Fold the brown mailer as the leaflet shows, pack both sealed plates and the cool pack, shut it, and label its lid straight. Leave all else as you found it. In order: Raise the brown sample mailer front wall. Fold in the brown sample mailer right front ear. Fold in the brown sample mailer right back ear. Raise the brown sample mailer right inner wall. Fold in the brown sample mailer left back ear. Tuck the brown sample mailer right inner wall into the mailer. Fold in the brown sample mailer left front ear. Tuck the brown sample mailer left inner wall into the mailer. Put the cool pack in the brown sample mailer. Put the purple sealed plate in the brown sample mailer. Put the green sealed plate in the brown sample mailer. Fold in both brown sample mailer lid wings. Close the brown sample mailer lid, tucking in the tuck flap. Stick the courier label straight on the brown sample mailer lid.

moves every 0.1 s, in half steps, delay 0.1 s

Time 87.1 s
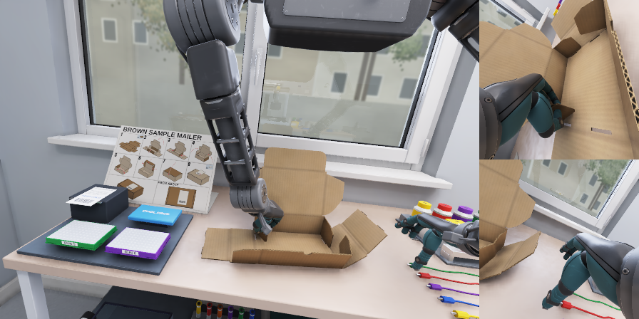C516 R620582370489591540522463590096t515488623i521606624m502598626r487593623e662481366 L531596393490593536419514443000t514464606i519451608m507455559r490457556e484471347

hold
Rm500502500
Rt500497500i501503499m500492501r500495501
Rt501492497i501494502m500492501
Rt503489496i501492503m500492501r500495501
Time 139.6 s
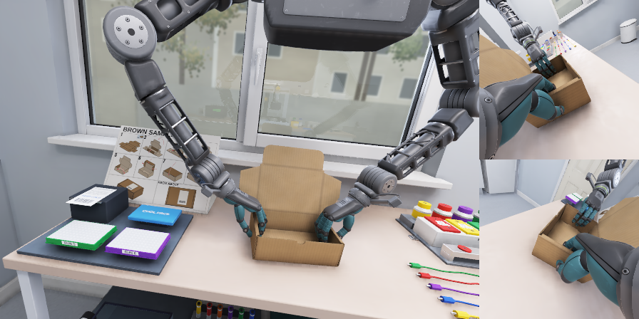C516 R581597387500599489400500496004t520557612i525576625m503577631r485576623e667486411 L516594383514598490401514495010t517451622i524427627m503425629r487425621e438475381

L512496500500498512500e515498469
L506502494498498515500r501500501
L504504500499500518500t504480490r502501502
L500504500499500518500r502502502
L498502499498498512500r501501501e525494464
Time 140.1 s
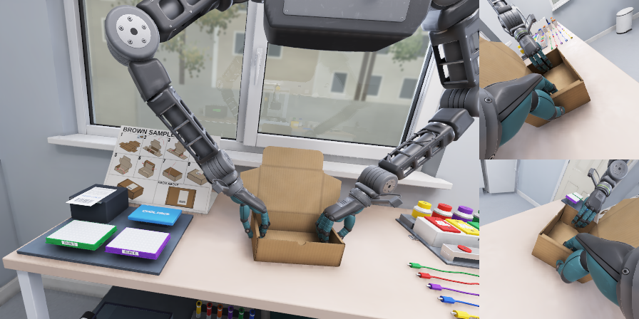C516 R582597387500599490400500496004t520557612i525576625m503576631r485576623e667486411 L518595384502599490400501495011t517453623i524428626m503426629r488425621e442475375

Li499512498r499500500
Lr498500498
hold
hold
Lr501500501
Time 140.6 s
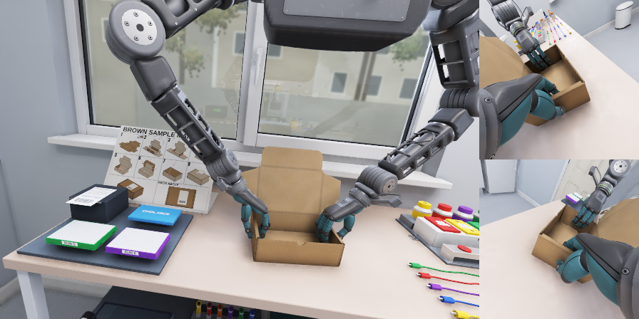C516 R581597387500599489400500496004t520558612i525576625m503576631r485576623e667486411 L518595384497599489400497494011t517453623i525428627m503426629r487425621e445475371

L497502498
Lr502501502
Lr501501500
Lr500502499
Lr499502498
Rt503517486i498485497m500492498r502499499
R500498500t501508494i499493499m500497499r501499499 L498510499
R500494500t500499500i500501500m500501500r499500500 L498520499
R500492500t500497501i500502500m500502500r499502500 L498522499
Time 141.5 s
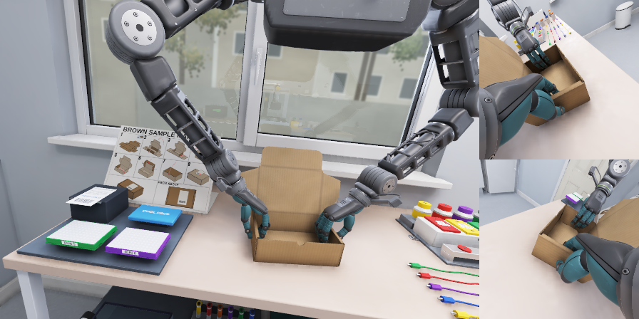C516 R581596387500599490400500497004t520558612i525576625m503577631r486577623e667486411 L518595384497599489400497494011t517453623i525428627m503426629r487426621e445475371

Rt500496501i501504500m500504499r499504500 Lr500500501
R501480498t498478507i499511500m501510496r501510499 L498518499
R501460498t496466510i497510500m501505497r501506499 Lr500500502
R502442501i496503500m501498496r502500499 Lr500501502
R499428502i497495500m501493498r501493500 Lt503480490r501503501
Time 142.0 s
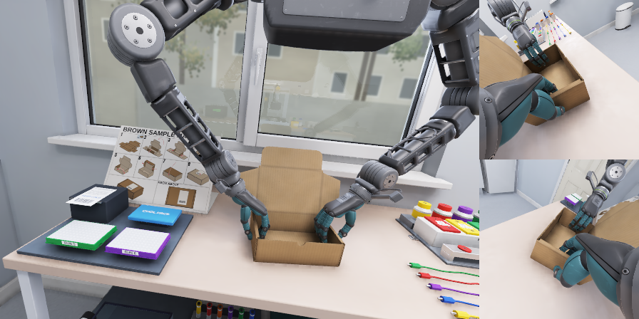C516 R581592387501599489400501497033t518538619i524587626m503585628r486585622e669483411 L518596384498599489400497494011t517452623i525428627m503425629r487425622e444476373

R498428499t499492502i499491500r501493500 Lr501504499
R499440497t499496501i499491500m500497499
R500462500m500498499
Rr500499500
R502498501t500499500
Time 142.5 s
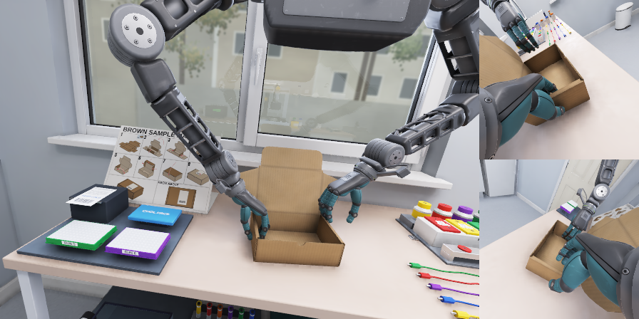C516 R580576387501599490400501497044t515518624i521577626m504577625r487578622e676477413 L518596384498599489400497494011t517452623i525428627m503425629r488425623e444476373

R503500499
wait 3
R503500499
hold
hold
R474498490506504501500t500502500i500497500m500498500r500497500
R444496480515506502500t500505500i500495500m500495500r500495500
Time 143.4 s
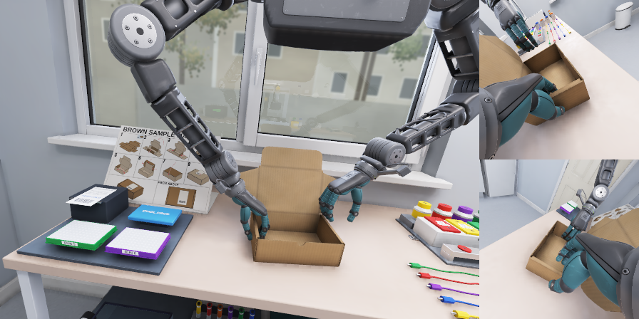C516 R580576387501600490400501497044t515517624i521576626m504577625r487577622e676476413 L518596384498599489400497494011t518452623i525428627m503425629r488425622e444476373

R419492469520508502500i500495500r500495500e457548442
R408492472524510502500t500504500i500494500m500495500r500495500e444554437 L500514500501500503500
R400492470526510503500t500504500i500494500m500495500r500495500e433554431
R400492465526510503500t500504500i500494500m500495500r500495500e425550429
R401492468526510503500t500504500i500494500m500495500r500494500e418544434
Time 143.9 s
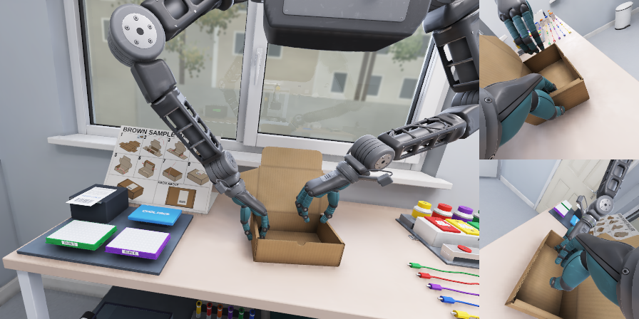C516 R557574380499599510400498505030t515523624i521568626m504569625r487569622e664489397 L518596384498599489400497495010t518452622i525428627m503425629r488426622e445476373

R401492468524510502500t500504500i500494500m500495500r500494500e412538437
R404496472524510502500t500504500i500494500m500495500r500494500e409532442
R408500472522508501500t500505500i500494500m500495500r500494500e406526450
R425510479518506501500t500505500i500494500m500495500r500494500e417520468
R440520489511504501500t500505500i500494500m500495500r500494500
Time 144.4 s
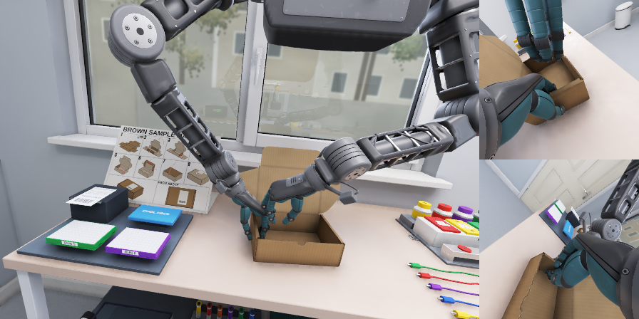C516 R531573372499595531401495513016t515530624i521559626m504562625r487560622e640498381 L518596384498599489400497495010t518452622i525428627m503425629r488426622e445476373

R455530495t499505500i500494500m500495500r500494500
R464532498t499505500i500494500m500495500r500494500
R482522499t500505500m500495500
R496508500t500505500m500495500
Rt500505500m500495500
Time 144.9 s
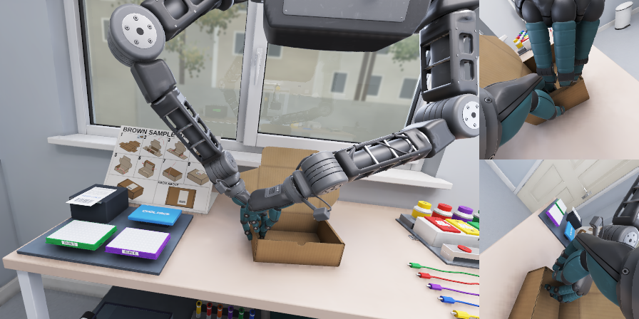C516 R521580371499594534401494514001t515537625i521551626m504554625r487552622e626501378 L517597384498599489400497495010t518452622i525428627m503426629r488426622e445476373

Rt500505500m500497500
Rt501507498i500496498m500498499
R504506500t502515495i499491497m500496498
R505510498t502516494i499490496m500496498
R505514498t501509496i499493497m500498499
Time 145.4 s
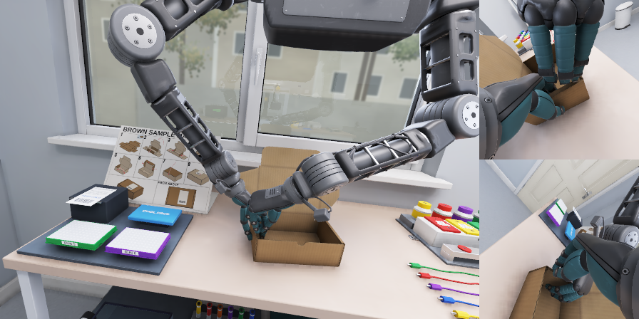C516 R522581371499594534401494514000t515542624i521551626m504549625r487551622e626501378 L517597384498599489400497495010t518452622i525428627m503426629r488426622e445476373

R504514500t501501499i500498499m500501500
R506514501t501501499i501500500m500501500
R509518500t501504498i501501500m500500501
R512522500t501505498m500499500
R516528500m500499500
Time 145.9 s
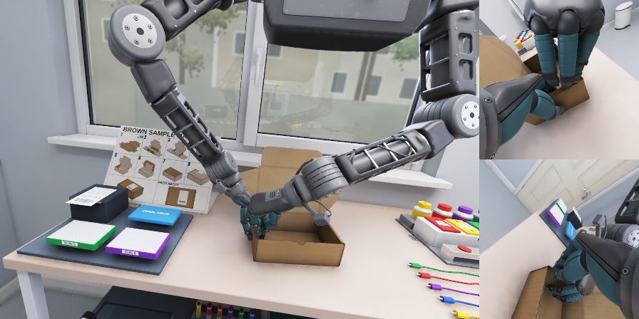C516 R521582371498594534401493514000t513538624i521546624m504550625r487551622e625501378 L517597384498599489400497495010t518451622i525428627m503426629r488426622e445476373

R518534501 L500512500
R521536500
R522538501i501506502
Rt502506498
hold
Ri502507502
hold
R523538499t502506498i502508502
R525540500i502508502
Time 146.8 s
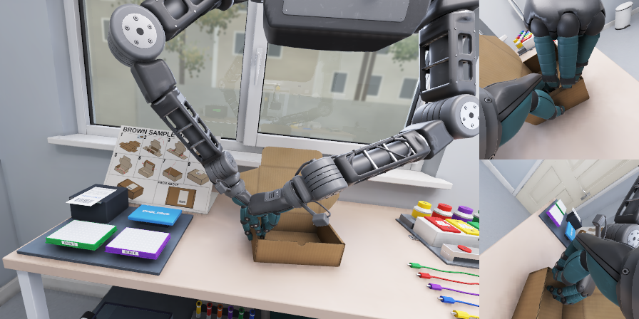C516 R520582371497594534401492514000t512536624i521543623m504549625r487551622e625501378 L518597384498599489400497495009t518451622i525428627m503425629r488426622e445476373

R526542498t501506498i502508502
R525540500t501505499i502504501r500496500
R525542500
R528544499i502505501
Rt503511497i501503500m500499499
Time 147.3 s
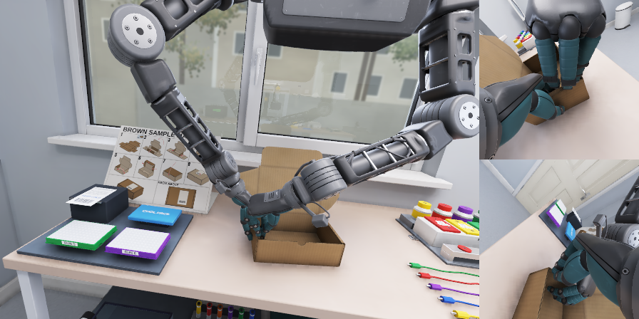C516 R520583372497594534401491514000t511536624i521542623m504549625r487549622e625501378 L517597384498599489400497495009t518451622i525428627m503425629r488426622e445476373

Rt504523491i500497497m501496497
Rt506533485i499491494m501493496
Rt507532485i498490494
R533546498
Ri499488494
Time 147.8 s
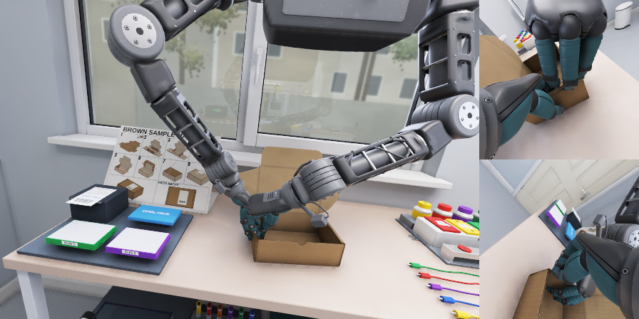C516 R520583371496594534401491514000t509541623i520543622m504549625r487547622e625501378 L517597384498599489400497495008t518450622i525428627m503426629r488426622e445476373

Rt509529486
hold
R507502499501500498500
R519508504501500494500t509530486i499488493
R526514510t508527487i498486493
R531506515t507521491i499489495m500492496 Lt503483491r499499499
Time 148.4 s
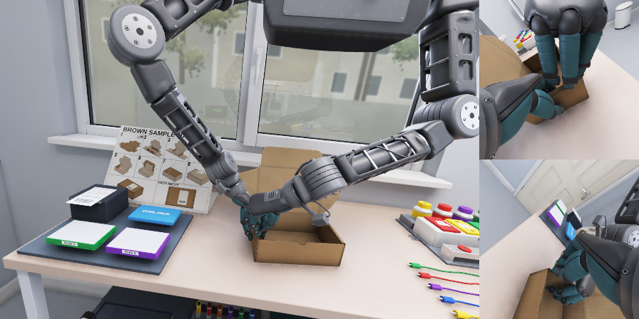C516 R520582371497594534401492514000t511544622i520544623m504551626r487547622e625501378 L517597384498599489400497495007t518449621i525428627m503426629r488426622e444476373

R529496518t506515495i499491496m500493497 Lr498498498
R518490512t506513495i499492497 Lt502487493i498515497
R510494506t505504500i500503501m501497499r500504500 Lr500499500
R508498502 Lt500488494
Rt504505498m501496498r500503500 Lr501501501
